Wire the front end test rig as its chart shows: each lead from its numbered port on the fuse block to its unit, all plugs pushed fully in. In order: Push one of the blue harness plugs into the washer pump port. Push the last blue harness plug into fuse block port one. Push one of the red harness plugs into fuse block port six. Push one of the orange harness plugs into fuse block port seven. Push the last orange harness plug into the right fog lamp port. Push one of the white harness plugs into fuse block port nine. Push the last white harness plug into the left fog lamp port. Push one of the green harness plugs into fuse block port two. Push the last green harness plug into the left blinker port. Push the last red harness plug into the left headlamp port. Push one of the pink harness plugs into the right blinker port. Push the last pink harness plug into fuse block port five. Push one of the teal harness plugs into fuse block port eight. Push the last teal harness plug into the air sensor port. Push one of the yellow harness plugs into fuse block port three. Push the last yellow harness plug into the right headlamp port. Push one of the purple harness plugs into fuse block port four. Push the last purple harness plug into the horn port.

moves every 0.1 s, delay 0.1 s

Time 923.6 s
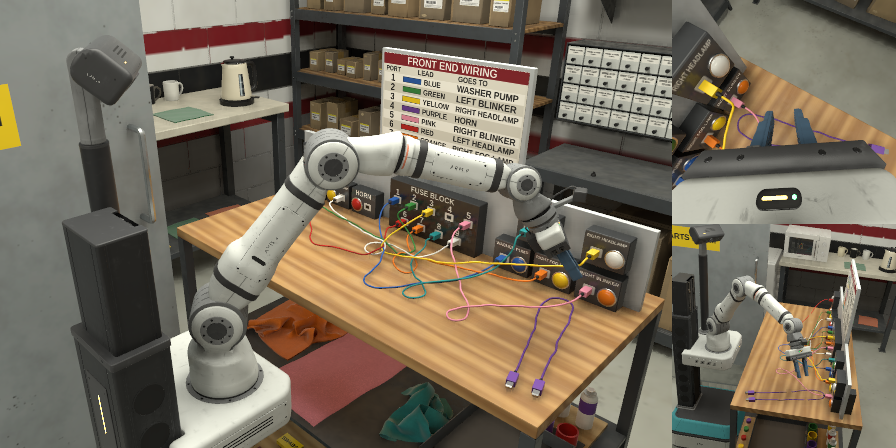C524 R621651519557581487478500402029e496589519

R488506486500519501500
R488506486500520501500
R488506486500520500500
R488506486500520500500
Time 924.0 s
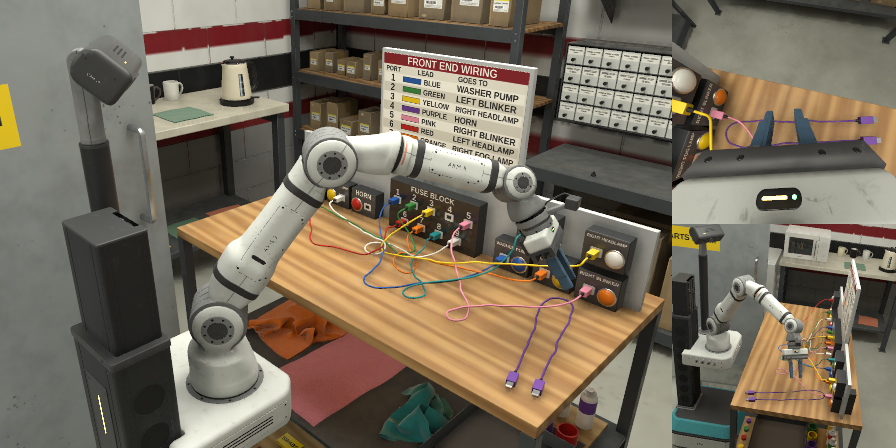C524 R616654513550582472451500413029e496588520

R487506487500520501500
R487506487500519501500
R487506487500519501500
R487505486500520501500
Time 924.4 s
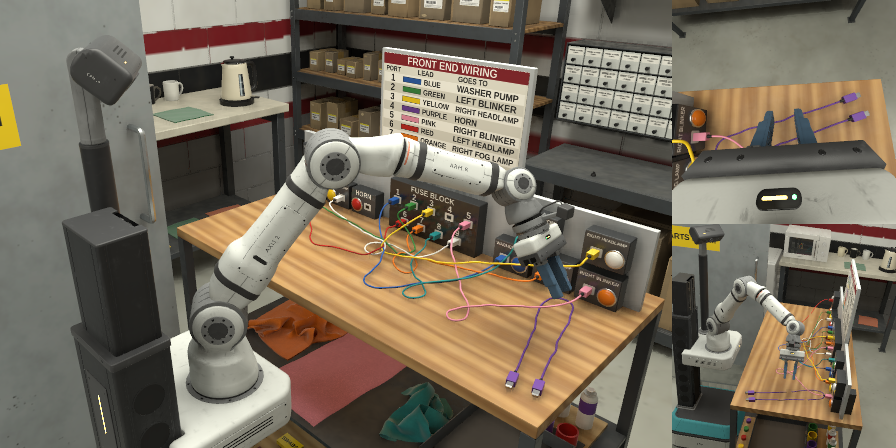C524 R611656507540582459428500430029e497589521

R487506487500520500500
R487506487500519500500
R486506487501519501500
R486506488501520501500
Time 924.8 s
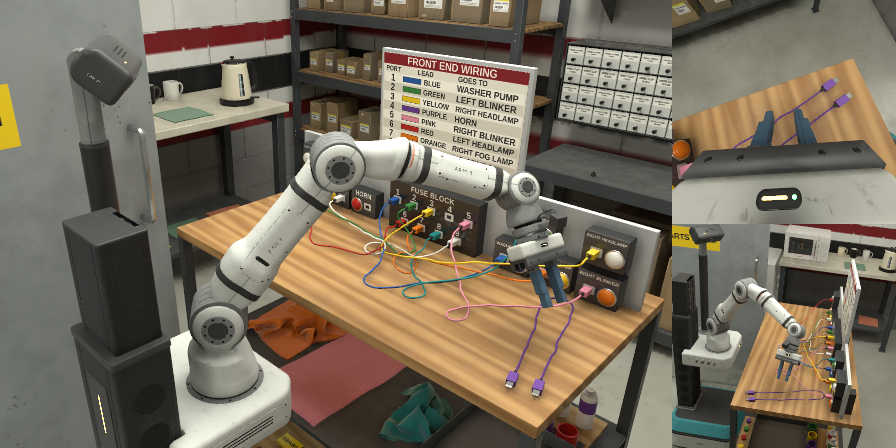C524 R605659501527582450412500453029e500591521

R487506488500520500500
R486506488500519500500
R486506488501519500500
R486505488501520500500
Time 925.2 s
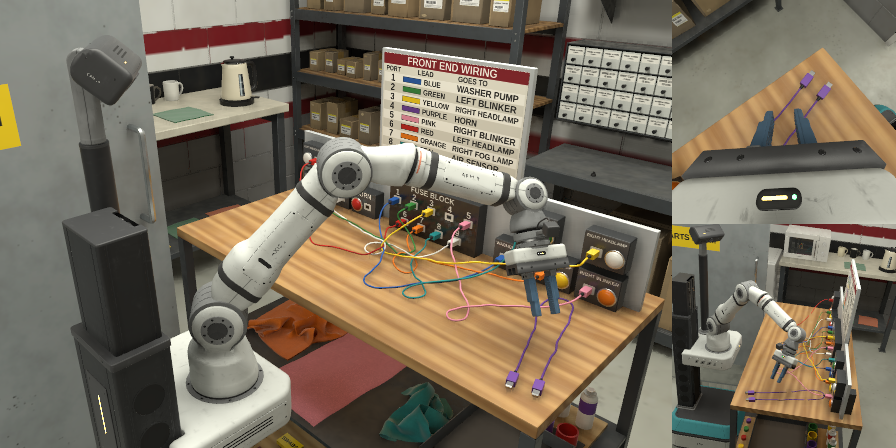C524 R599661496511583445402500481029e503594520

R487505489500520501500
R487506489500519501519
R487506489500519500500
R486507488501520500500
